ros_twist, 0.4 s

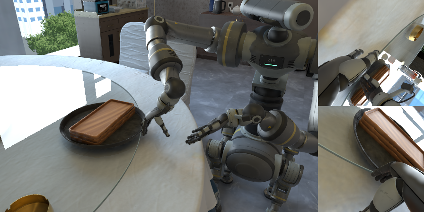R 645 -323 25, 3 18 -98, 10 -98 -18, 81, tips 13 -11 103, 17 88 104, 3 88 106, -10 90 102, -24 88 86. L 628 -178 125, 32 -87 39, -32 29 90, 41, tips 57 -74 73, 29 -123 78, 5 -132 82, -19 -125 78, -41 -104 69. Camera 1337 65 553, -78 -42 -46, -48 88 1

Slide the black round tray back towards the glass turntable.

right_twist: {linear: {x: 0.018, y: -0.143, z: 0.000}, angular: {x: 0.00, y: 0.00, z: 0.00}}
right_gripper: {position: 0.081}
right_thumb: {thumb_x: 0.000, thumb_y: 0.000, thumb_z: 0.000}
right_index: {index_x: 0.000, index_y: 0.000, index_z: 0.000}
right_middle: {middle_x: 0.000, middle_y: 0.003, middle_z: -0.001}
right_ring: {ring_x: 0.000, ring_y: 0.000, ring_z: 0.000}
right_little: {little_x: 0.000, little_y: 0.000, little_z: 0.000}
left_twist: {linear: {x: 0.000, y: 0.000, z: 0.000}, angular: {x: 0.00, y: 0.00, z: 0.00}}
left_gripper: {position: 0.041}
left_thumb: {thumb_x: 0.000, thumb_y: 0.000, thumb_z: 0.000}
left_index: {index_x: 0.000, index_y: 0.000, index_z: 0.000}
left_middle: {middle_x: 0.000, middle_y: 0.000, middle_z: 0.000}
left_ring: {ring_x: 0.000, ring_y: 0.000, ring_z: 0.000}
left_little: {little_x: 0.000, little_y: 0.000, little_z: 0.000}
